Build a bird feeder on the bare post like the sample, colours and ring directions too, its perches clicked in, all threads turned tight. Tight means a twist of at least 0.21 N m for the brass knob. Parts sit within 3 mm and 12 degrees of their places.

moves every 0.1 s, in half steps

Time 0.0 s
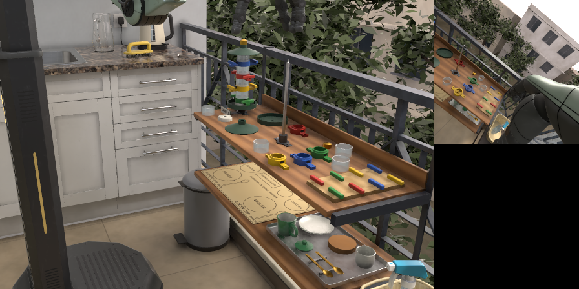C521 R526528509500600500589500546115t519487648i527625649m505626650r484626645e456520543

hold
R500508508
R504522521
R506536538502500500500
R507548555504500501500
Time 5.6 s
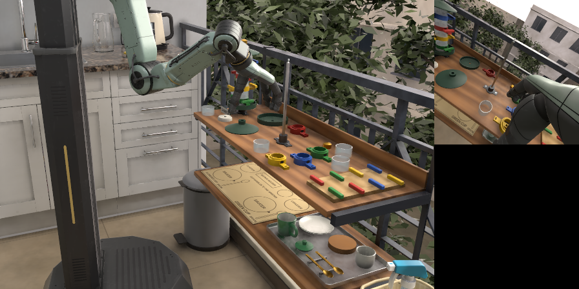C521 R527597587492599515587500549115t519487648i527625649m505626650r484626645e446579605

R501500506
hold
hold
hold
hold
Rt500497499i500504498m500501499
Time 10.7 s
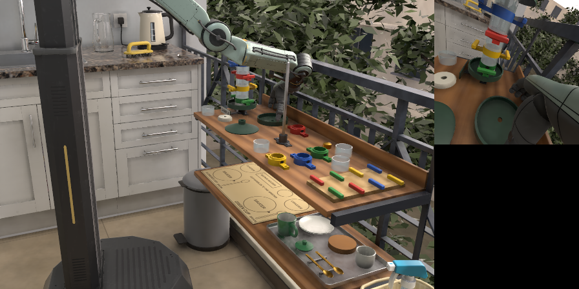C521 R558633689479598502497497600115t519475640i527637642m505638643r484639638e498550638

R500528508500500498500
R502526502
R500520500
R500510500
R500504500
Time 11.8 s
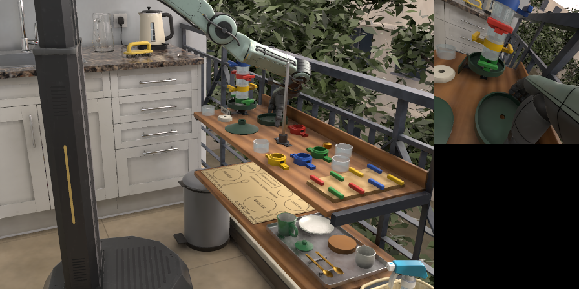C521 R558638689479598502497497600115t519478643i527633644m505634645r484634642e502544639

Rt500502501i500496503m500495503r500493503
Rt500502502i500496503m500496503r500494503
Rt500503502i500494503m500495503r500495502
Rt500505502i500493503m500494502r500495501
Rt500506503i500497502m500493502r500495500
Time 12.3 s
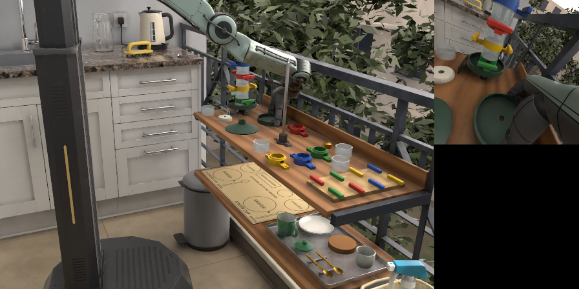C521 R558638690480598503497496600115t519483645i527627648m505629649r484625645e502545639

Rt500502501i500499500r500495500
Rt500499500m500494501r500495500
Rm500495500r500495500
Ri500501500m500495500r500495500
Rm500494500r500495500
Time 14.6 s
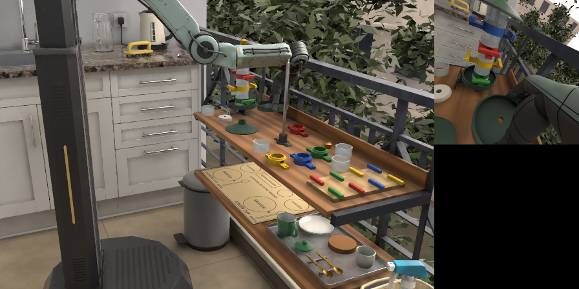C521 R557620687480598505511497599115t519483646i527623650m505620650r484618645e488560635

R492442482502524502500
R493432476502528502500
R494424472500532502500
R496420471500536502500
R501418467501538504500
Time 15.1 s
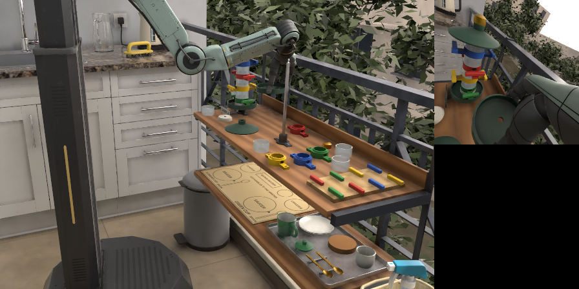C521 R555600680481598511540497591115t519483646i527623650m505620650r484618645e477568630

R503420466501536504500
R506422462502536502500
R507426459502536502500
R509428457502536502500
R510430453502536502500
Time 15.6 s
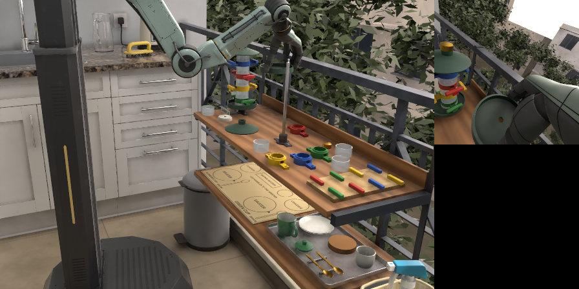C521 R557579669485597520570496571115t519483646i527623650m505620650r484618645e475570626

R511434449502536502500
R510440445502536502500
R508444442502536502500
R507450440502536502500
R507454438502534502500
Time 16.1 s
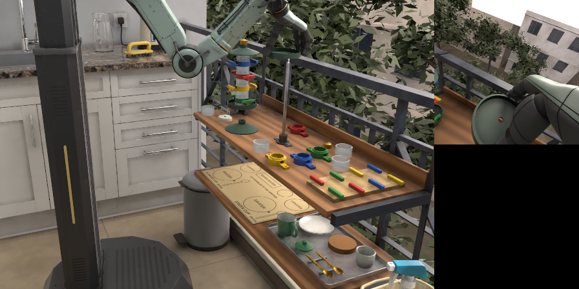C521 R560563653491596526591497542115t519483646i527623650m505620650r484618645e476569621

R504462435500534502500
R502468435500536500500
R497474436502536500500
R495478436502534500500
R495486440500532500500
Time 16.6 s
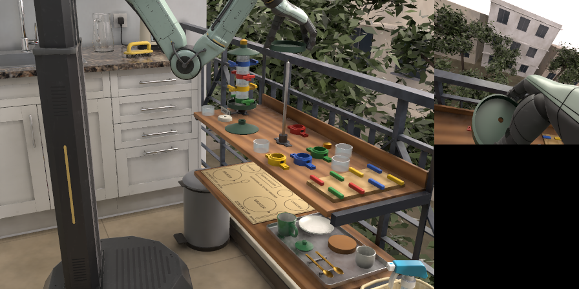C521 R560555635501596529599496510115t519483646i527623650m505620650r484618645e476569616

R495496448500528502500
R494508460500520502500
R496516472500514500500
R497522485498508500500t500533506i499485504
R499524496
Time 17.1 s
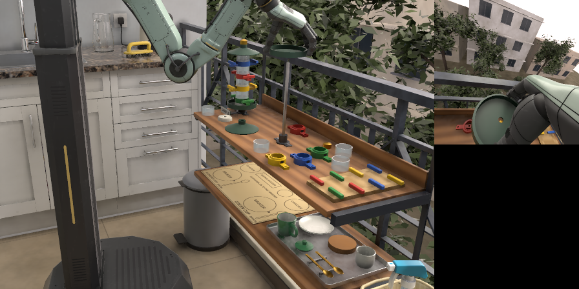C521 R559559627505596529600497494115t519483646i527623650m505620650r484618645e472571614

R500516500
hold
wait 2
R502500502
R503504503
R503508503
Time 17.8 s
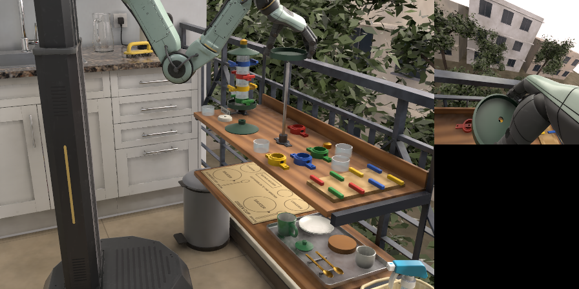C521 R560561627505596528600497495115t519484646i527624649m505621650r484618645e470572615

R502512500
R500512500
R500512500
hold
R500502500
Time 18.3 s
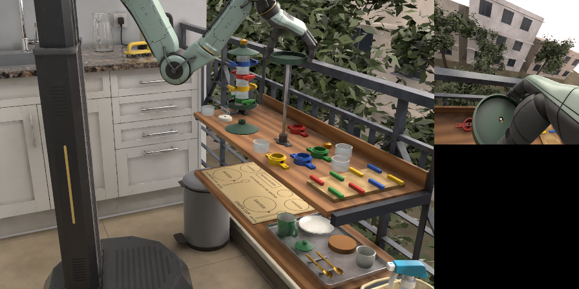C521 R560564627504596528600497495115t519484646i527624649m505621650r484618645e468573615

hold
hold
R498508500
R498516500
R500522500
R500526500
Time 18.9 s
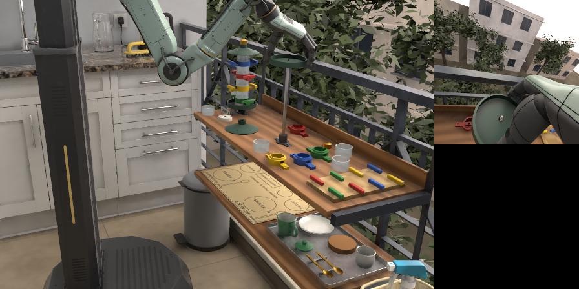C521 R560567627504596528600497495115t519484646i527624649m505621650r484618645e466574615

R500536500
R500550500
R500562500
R500570500
R500574500
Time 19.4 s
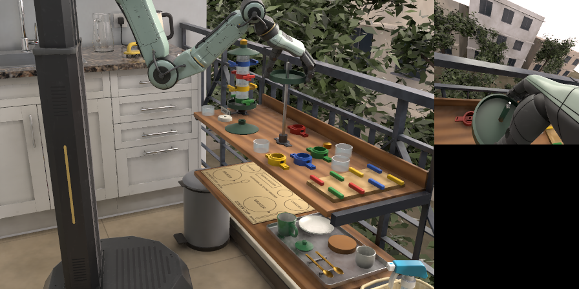C521 R560582627504596529600497495115t519484646i527624649m505621650r484618645e457578616

R500574500
R498574500
R498574500
R500572500
R500572500
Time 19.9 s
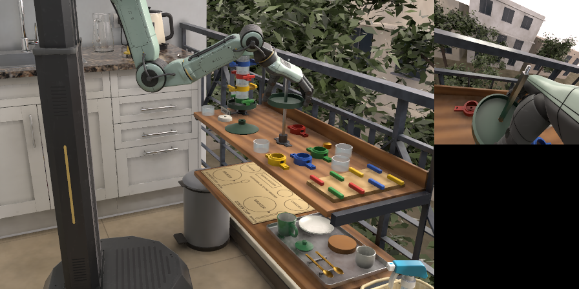C521 R560601627504596529600497495115t519484646i527624649m505621650r484618645e448580618

R500572500
R500574500
R500570500i498483504m502490501
R498564500
R498552500
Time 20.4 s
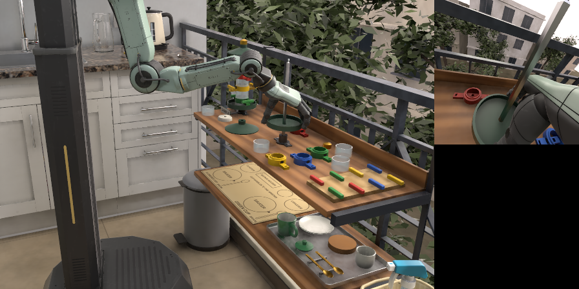C521 R560622627504596529600497495115t519484646i527624649m506621650r484618645e443581618

R500538500
R500526500
R500520500
R500510500
hold
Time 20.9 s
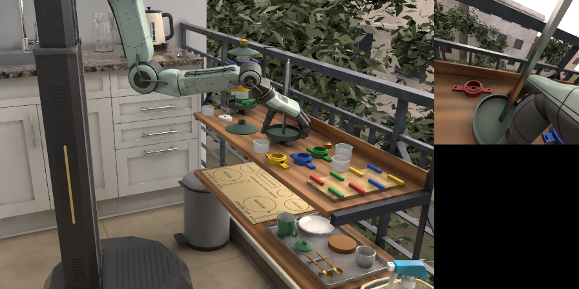C521 R560630627504596529600497495115t519484646i527624649m506621650r484618645e442581618

hold
R500500500t501523505i498487503m501492500
Rt500507502i499496501m500497500
Rt500499500i500501500m500501500
Rr500501500
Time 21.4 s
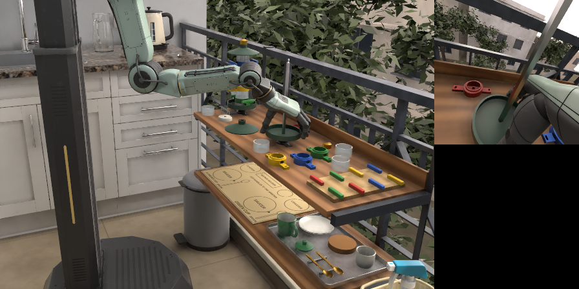C521 R560630627505596528600497495115t519481645i527624649m506622650r484618645e442581618

Rt500501500i500502499m500502500r500502500
Rt500501499i500502499r500502500
Rt500498498i500504498m500503499r500504500
Rt500495496i500510495m500509496r500508500
Rt500492494i500516490m500512494r500514496
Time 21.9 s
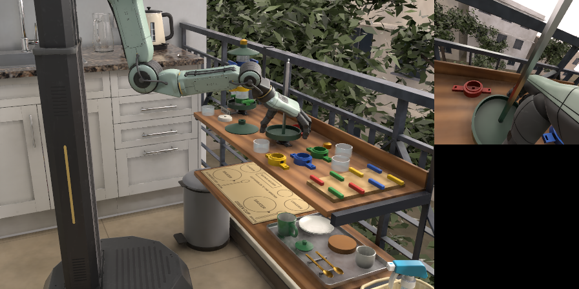C521 R560630627505596528600497495115t519478642i527627648m505629648r484625645e442581618

Rt501494496i500518489m500511494r500514493
Rt500498499i500508494r500511494
Rt502500500i500500499
Rt502501501i500496502r500502499
hold
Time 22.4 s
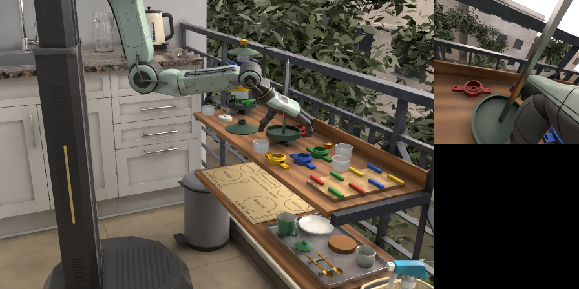C521 R560630627504596528600497495115t521475640i527638641m505637643r484638638e442581618

Rt499500501i500499501
Rt498500500
hold
R498498498
R494486490
R485470483500502500500
R470458477
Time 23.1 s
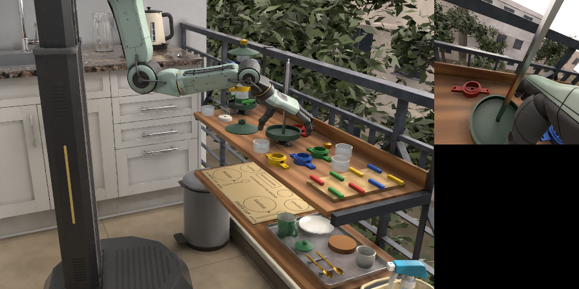C521 R559626625505596528600497494115t519475641i527637642m505637643r484638638e441582618

R453454473498502502500
R436452476498502502500
R422452483498502502500
R421456495496502501500
R426460511496502501500
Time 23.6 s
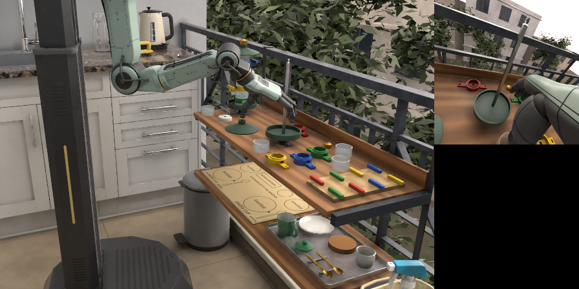C521 R543615619506596526600496492115t519475641i527637642m505637643r484638638e426583620

R439466526
R455474539499500504500
R472482553
R486490566500502502500
R500504578502504500500
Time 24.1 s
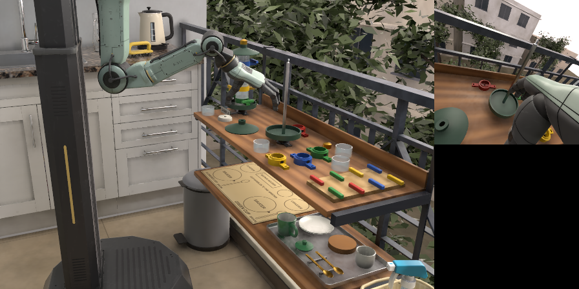C521 R530607632505597524599497490115t519475641i527637642m505637643r484638638e416583621

R513516585504504501500
R523530583506506499500
R533538575506506499500
R536540559506506499500
R536536542506506499500
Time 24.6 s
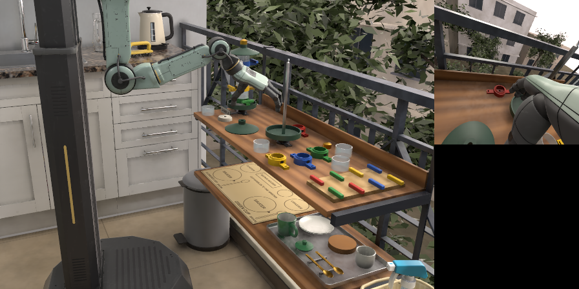C521 R537615653506596527599498484115t519475641i527637642m505637643r484638638e421583620

R531526527504504499500
R523516515504502499500
R513508507502502498500
hold
hold
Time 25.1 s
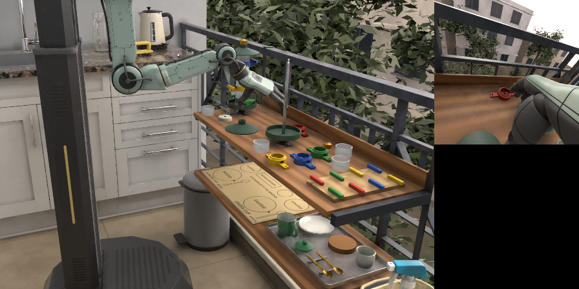C521 R542619657508595530598498482115t519475641i527637642m505637643r484638638e425583621

hold
hold
hold
Rt500501501i499499501m500492501r500498500
Rt500505504i496495504m500462499r499477503
Rt500509506i494491506m501433478r500432489
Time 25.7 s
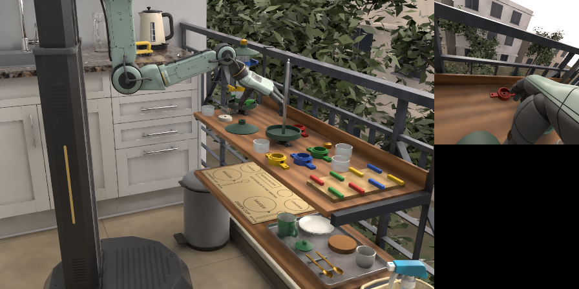C521 R542619657508595530598498482115t519477643i524635644m506611643r483622641e425583621

Rt500511506i494489505m502431457r502417456
Rm502456450r503443444
Rr503478460
hold
Rr500499492
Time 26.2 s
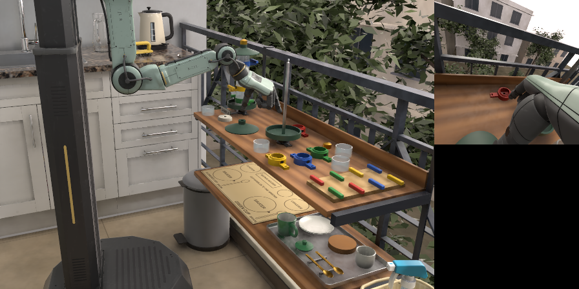C521 R542619657508595530598498482082t519487647i520623649m508552590r487548586e425583621

Rr500500494
hold
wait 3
R498500502t501504501i500499500
R485502513500504500500t501508501i500496501
R471506529502510500500t500511501i499493501
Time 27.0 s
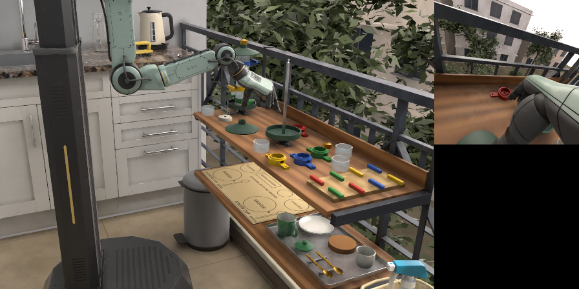C521 R541619658508595530598498480075t520491648i520618650m508552590r487548580e424583620

R455510546502514500500t500511500i500494499
R445512556502518500500t500510500i500495499
R440514561502520500500t500510500
R439512563502520500500t500509499i500495499
R438514562502520500500t500510494i500492500
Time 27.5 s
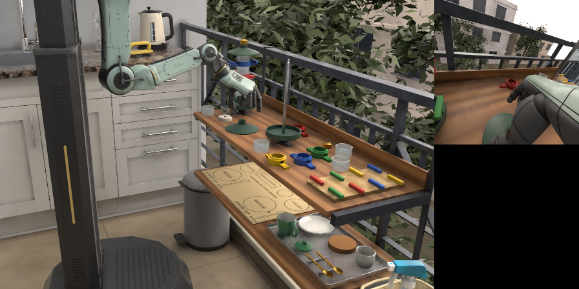C521 R526622673513595529593498464053t520508649i520609650m508552590r487548580e418583616

R436514560504520501500t500506495i500490495
R435514556506518501500t500503495i500491493
R438514548506516501500t500500499i500496494
R446514540504512501500t500501496i500499495
R459510528504510501500t500504497i500499500m500500499r500500499
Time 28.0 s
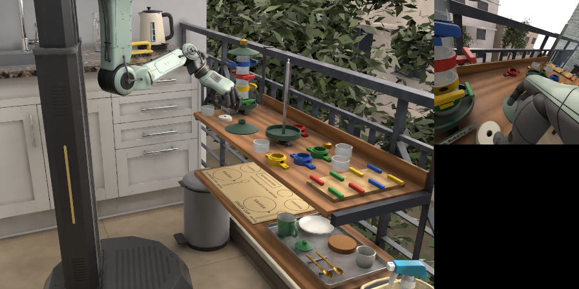C521 R509626687520594529586498448041t520515642i520597643m508552590r487548580e419583613

R474508517t497501498i500500499m500501500
R488504508502502502500t500500499i500500499
Rm500500501
hold
hold
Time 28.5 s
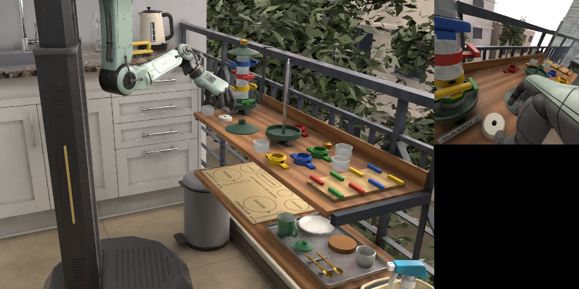C521 R506627689520593530584499446039t520516640i520596641m508553590r487548579e420583613

R505512507
R509526514
R512536519
R512540521
R507540514
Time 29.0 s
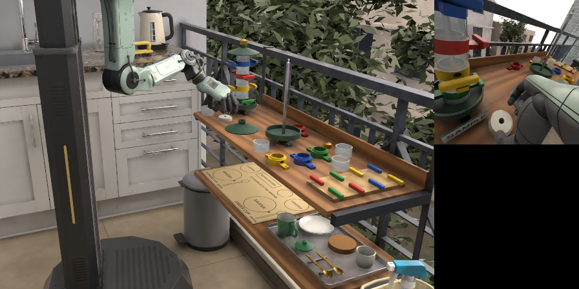C521 R508634693520593530584500446039t520516640i520596641m508552590r487548579e422583617

R503534507
R500526502
R500518500
R500510498
R500508498
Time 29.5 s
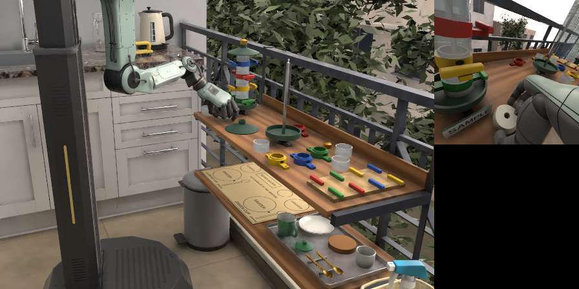C521 R508640694520593531584500446039t520516639i520596641m508552590r487548579e423583618

Rt499500501
hold
Rt500502497i500498497
Rt501505492i501495492
Rt501505492
Rt500503496i500498497
